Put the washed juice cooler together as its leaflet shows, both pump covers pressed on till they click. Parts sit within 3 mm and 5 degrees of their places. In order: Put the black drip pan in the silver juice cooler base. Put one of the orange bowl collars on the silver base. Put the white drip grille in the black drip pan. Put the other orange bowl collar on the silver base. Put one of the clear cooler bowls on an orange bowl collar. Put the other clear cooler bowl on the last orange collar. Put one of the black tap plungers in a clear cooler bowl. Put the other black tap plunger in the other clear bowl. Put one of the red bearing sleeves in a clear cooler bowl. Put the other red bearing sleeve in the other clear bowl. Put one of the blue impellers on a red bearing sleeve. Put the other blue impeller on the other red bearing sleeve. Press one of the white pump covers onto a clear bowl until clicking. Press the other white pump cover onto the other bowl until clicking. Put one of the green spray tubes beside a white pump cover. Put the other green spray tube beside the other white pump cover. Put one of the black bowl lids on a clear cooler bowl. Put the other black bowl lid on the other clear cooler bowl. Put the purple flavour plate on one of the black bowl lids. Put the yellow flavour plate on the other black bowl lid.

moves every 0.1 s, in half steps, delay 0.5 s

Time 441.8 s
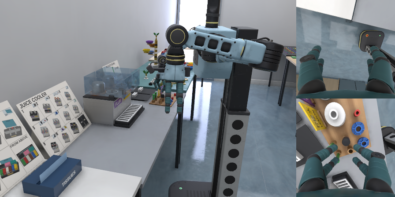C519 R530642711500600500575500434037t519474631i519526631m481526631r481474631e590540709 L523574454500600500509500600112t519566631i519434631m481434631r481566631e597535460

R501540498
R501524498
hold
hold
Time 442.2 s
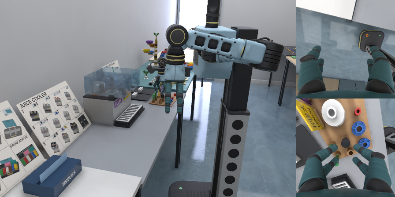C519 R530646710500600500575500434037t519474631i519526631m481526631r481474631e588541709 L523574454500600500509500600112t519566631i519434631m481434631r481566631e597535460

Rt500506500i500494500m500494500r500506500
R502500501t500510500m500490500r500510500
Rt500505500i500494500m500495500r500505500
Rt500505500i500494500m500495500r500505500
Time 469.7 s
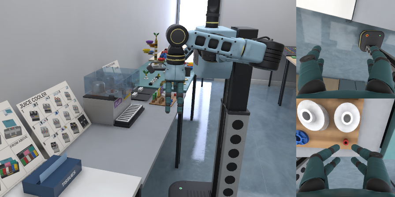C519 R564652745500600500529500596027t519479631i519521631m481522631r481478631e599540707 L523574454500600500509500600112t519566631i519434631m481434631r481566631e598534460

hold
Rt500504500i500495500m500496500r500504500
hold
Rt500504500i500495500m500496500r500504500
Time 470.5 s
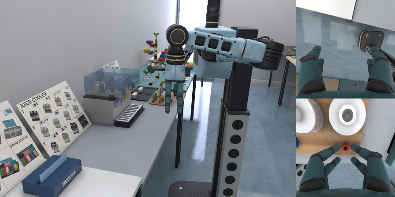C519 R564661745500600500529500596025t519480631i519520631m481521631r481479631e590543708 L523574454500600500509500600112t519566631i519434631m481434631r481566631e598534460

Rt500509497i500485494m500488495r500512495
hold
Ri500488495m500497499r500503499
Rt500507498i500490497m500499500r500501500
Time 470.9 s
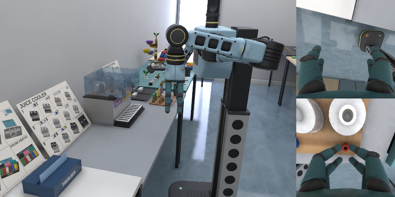C519 R564661745500600500529500596015t519485631i519515631m481515631r481485631e590543708 L523574454500600500509500600112t519566631i519434631m481434631r481566631e598534460

Rt500505498i500491497m500501501r500499501
Ri500492498m500502501r500498501
Rt500504499i500493498m500502501r500498501
R501498498t500503499i500494498m500503501r500497501
R501482498i500494498
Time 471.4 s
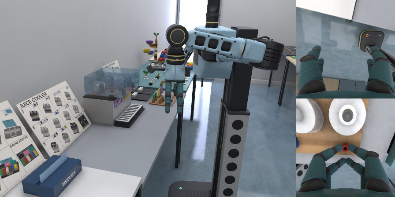C519 R564661745500600500529500596012t519486631i519513631m481507627r481493627e590543708 L523574454500600500509500600112t519566631i519434631m481434631r481566631e598534460

R498462495e528476497 Le499500502
R477436478e543462493 Le502500501
R451416458
R423406438
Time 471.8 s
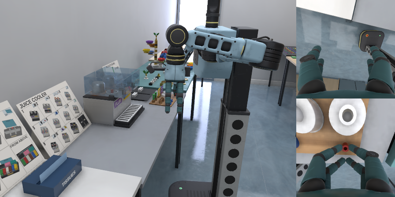C519 R564661745500600500529500596012t519486631i519514631m481508628r481492628e590543708 L523574454500600500509500600112t519566631i519434631m481434631r481566631e598534460

R407406426t500504499i500492497m500499500r500501500
R397408417
R393410413
R393410413i500493498
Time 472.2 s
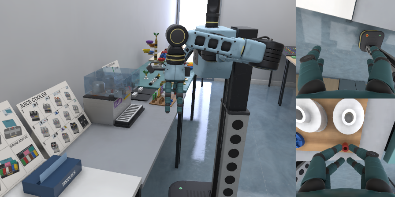C519 R563655744500600500529500596013t519485631i519514631m481510629r481490629e594540708 L523574454500600500509500600112t519566631i519434631m481434631r481566631e598534460

R394410411i500494498m500501500r500499500
R394410411t500503499i500495498
R394410411m500502500r500498500
R394410411i500496498
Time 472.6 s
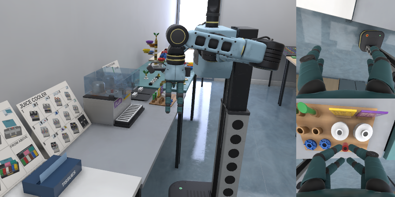C519 R549639732500600501529499596013t519485631i519514631m481510629r481490629e600534706 L523574454500600500509500600112t519566631i519434631m481434631r481566631e598534460

R395410412i500495498
R395410412t500505498i500492497m500498499r500502499
R395410409t500506498i500490497m500495499r500505499
R395410409t500507498i500489496m500494498r500506498
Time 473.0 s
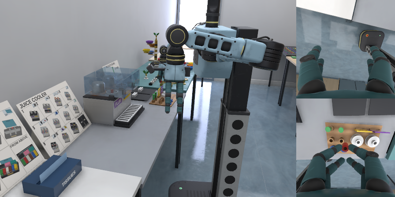C519 R530623717500600501529499596013t519485631i519514631m481510629r481490629e598533707 L523574454500600500509500600112t519566631i519434631m481434631r481566631e598534460

R395410409i500488495
R395410409t500506498i500490496m500499499r500501499e375512479
R393420408t500504498i500492497m500501500r500499500e368500467
R390452405t500503499i500494498m500503501r500497501e367500454
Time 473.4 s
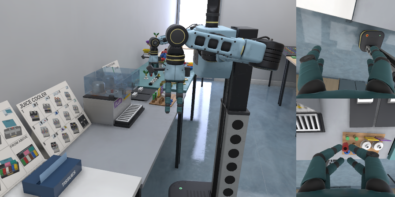C519 R512608702500600501529499596013t519485631i519514631m481511629r481489629e587537709 L523574454500600500509500600112t519566631i519434631m481434631r481566631e598534460

R388494404i500495499m500504502r500496502
R396544410t500504499i500494498m500501501r500499501
R412584424t500505498i500492497
R439602447i500493497
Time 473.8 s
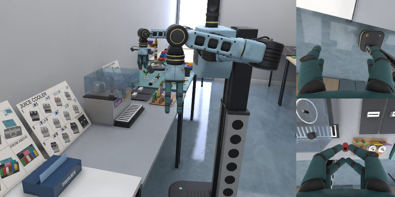C519 R493592687500600500529500596012t519486631i519513631m481507628r481493628e567542708 L523574454500600500509500600112t519566631i519434631m481434631r481566631e598534460

R464598468t500504499
R486576487i500494498m500501500r500499500
R498552495
R502528501
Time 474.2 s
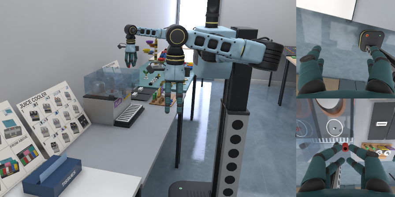C519 R476588673501600500529499596013t519485631i519514631m481510629r481490629e544543698 L523574454500600500509500600112t519566631i519434631m481434631r481566631e598535460

Rt500503499i500495498
Rm500501500r500499500
hold
hold
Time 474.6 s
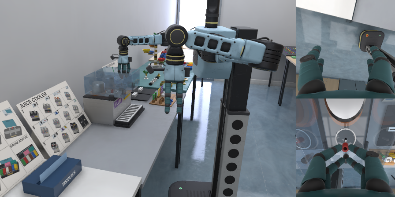C519 R465605663501600501529499596013t519485631i519514631m481509629r481491629e536549691 L523574454500600500509500600112t519566631i519434631m481434631r481566631e598535460

R504500502
hold
R500504504
R499506506498498499500
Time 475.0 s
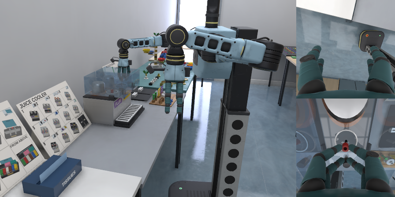C519 R465609663500600501529499596013t519485631i519514631m481511629r481489629e536550691 L523574454500600500509500600112t519566631i519434631m481434631r481566631e598535460

R499510506
R500512504
R501512503
R502512501
R502512501
R502512501
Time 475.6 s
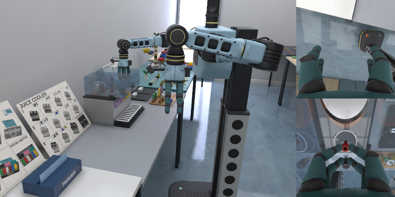C519 R465610664500600500528500596013t519485631i519514631m481511629r481489629e536550691 L523574454500600500509500600112t519566631i519434631m481434631r481566631e598535460

R502512501
R504514502
R504514502
R504514502
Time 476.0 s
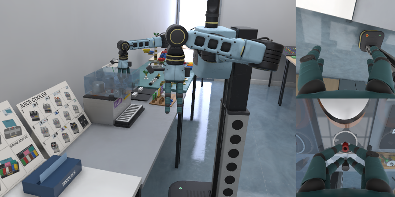C519 R465612664501600500528500596013t519485631i519514631m481511629r481489629e536551691 L523574454500600500509500600112t519566631i519434631m481434631r481566631e598535460

R502512501
R502512501
R502508501
hold
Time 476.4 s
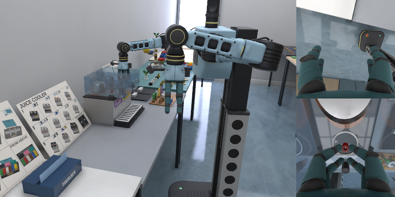C519 R465614664501600500528500596013t519485631i519514631m481511629r481489629e536552691 L523574454500600500509500600112t519566631i519434631m481434631r481566631e598535460

hold
Rt500502499i500497499
Rt500501500i500499500
Rt500498500i500502500m500502500r500498500
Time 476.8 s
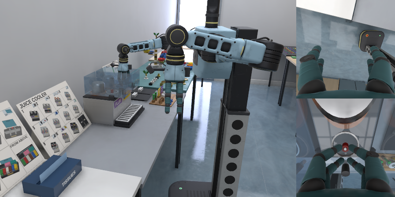C519 R465617664501600500528500596013t519485631i519514631m481511629r481489629e536553691 L523574454500600500509500600112t519566631i519434631m481434631r481566631e598535460

Rt500496500i500504500m500504500r500496500
Rt500496500i500504500m500504500r500496500
Rt500497500i500504500m500504501r500496501
Rm500504501r500496501
Rm500504501r500496501
hold
Rm500503501r500497501
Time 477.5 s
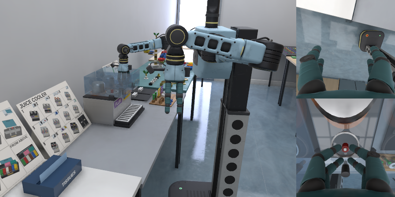C519 R465617664500600500528500596018t519483631i519517631m481513629r481487629e536553691 L523574454500600500509500600112t519566631i519434631m481434631r481566631e598535460

hold
hold
hold
hold
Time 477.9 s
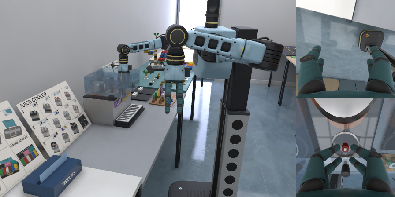C519 R465617664500600500528500596024t519480631i519520631m481518630r481482630e536553691 L523574454500600500509500600112t519566631i519434631m481434631r481566631e598535460

R504500502
hold
hold
R504498502
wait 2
R502480501
R502458501t500494500i500506500m500506500r500494500
R502422501t500493500i500507500m500507500r500493500
R507392503
R526370516
R550370530
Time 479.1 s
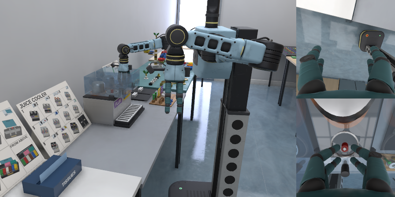C519 R465617664500600500528500596024t519480631i519520631m481520631r481480631e536553691 L523574454500600500509500600112t519566631i519434631m481434631r481566631e598535460

R586404553
R613446570
R632484581
R638510584
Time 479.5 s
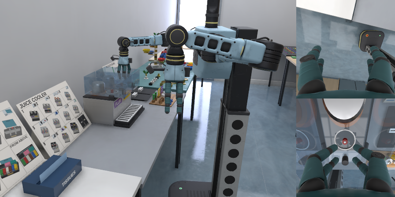C519 R465603664500600500528500596036t519474631i519526631m481526631r481474631e537549692 L523574454500600500509500600112t519566631i519434631m481434631r481566631e598535460

R633540579
R625566573
R613590566
R604606561
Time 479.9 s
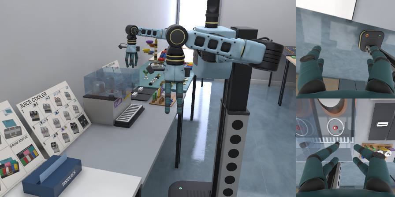C519 R480588673499600500528500596037t519473631i519527631m481527631r481473631e548543701 L523574454500600500509500600112t519566631i519434631m481434631r481566631e598535460

R599614557
R596616555
R596616555e561486493
R595616557
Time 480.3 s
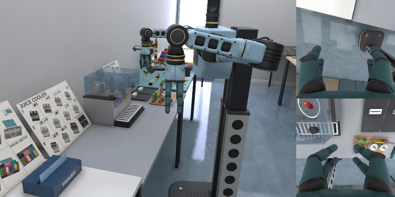C519 R502595687499600500528500596038t519473631i519527631m481527631r481473631e573541709 L523574454500600500509500600112t519566631i519434631m481434631r481566631e598535460

R596618555
R594616555
R590610553
R583600550
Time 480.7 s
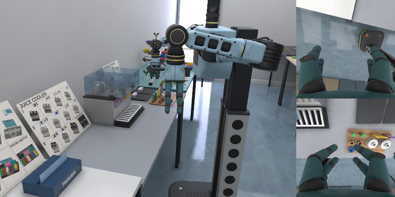C519 R519615697500600500528500596038t519473631i519527631m481527631r481473631e589537709 L523574454500600500509500600112t519566631i519434631m481434631r481566631e597535460

R566580539
R546556528
R526530514
R513512506
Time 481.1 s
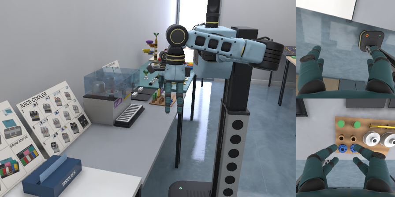C519 R535636707501600499528501596038t519473631i519527631m481527631r481473631e596535707 L523574454500600500509500600112t519566631i519434631m481434631r481566631e598534460

hold
hold
R500500500
R500502500
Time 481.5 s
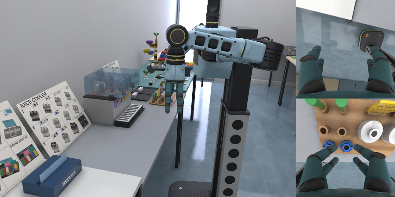C519 R546650713500600499528501596038t519473631i519527631m481527631r481473631e595536708 L523574454500600500509500600112t519566631i519434631m481434631r481566631e598534460

R499514497
R499526497501500503500
R499542497
R499552497
R501552498500498500500
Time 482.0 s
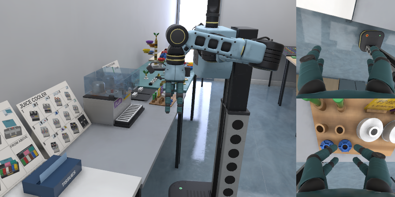C519 R547651713500600500528500596038t519473631i519527631m481527631r481473631e594536708 L523574454500600500509500600112t519566631i519434631m481434631r481566631e598534460

R500544500
R500526500
hold
hold
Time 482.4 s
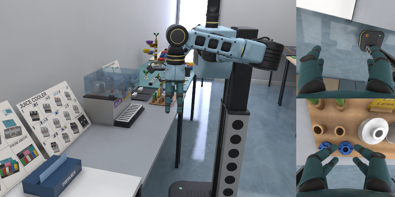C519 R546656713499600500528500596038t519473631i519527631m481527631r481473631e592538708 L523574454500600500509500600112t519566631i519434631m481434631r481566631e598534460

Rt500505500i500495500m500495500r500505500
hold
Rt500505500i500495500r500505500
R500502500t500501500i500498500m500499500r500501500
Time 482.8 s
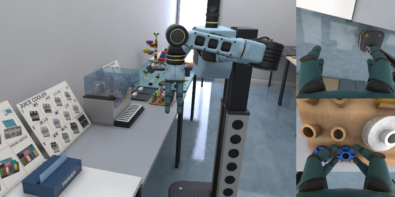C519 R546663713500600500527500596037t519473631i519527631m481527631r481473631e586542709 L523574454500600500509500600112t519566631i519434631m481434631r481566631e598534460

Rt500504499i500493498m500493498r500507498
Rt500507497i500487496m500486496r500513496
Rt500509497i500485495m500484495r500515495
hold
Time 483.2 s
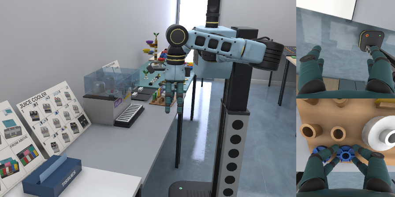C519 R546663713500600500527500596030t519478631i519523631m481524631r481476631e586543709 L523574454500600500509500600112t519566631i519434631m481434631r481566631e598534460

Ri500488496
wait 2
R501482498
R499460497
R486424491t499505498i500490497m500488496r500512496
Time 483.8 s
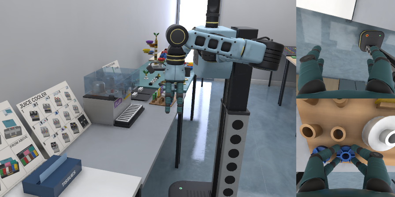C519 R546663713500600500527500596025t519480630i519520630m481522630r481478630e586543709 L523574454500600500509500600112t519566631i519434631m481434631r481566631e598534460

R468398483501500498500t499504499i500492498m500490497r500511497
R442382469499500497500t500506498i500490497m500488496r500512496e538474494
R421378457498500495500t500507498i500489496m500487496r500514496e521492497
R409378449498502495500t500508498i500488496m500486496e498504499
R403380448498502495500
R401380447498500495500r500515495
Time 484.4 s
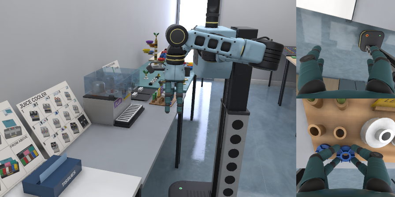C519 R546657713499600500527500596025t519480630i519521630m481522630r481478630e590539709 L523574454500600500509500600112t519566631i519434631m481434631r481566631e598534460

R402380446498500495500
R403378444498500495500
R403378444498500495500
R402378446498500495500
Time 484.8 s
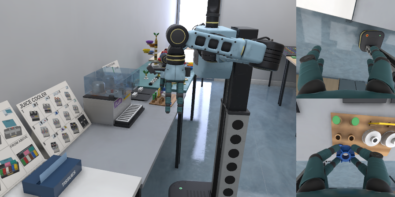C519 R534636706502600500527500596025t519480630i519520630m481522630r481478631e595536708 L523574454500600500509500600112t519566631i519434631m481434631r481566631e598534460

R402380446498500495500
R396388443498502495500
R390400438498502495500
R377430432498500495500e354500454
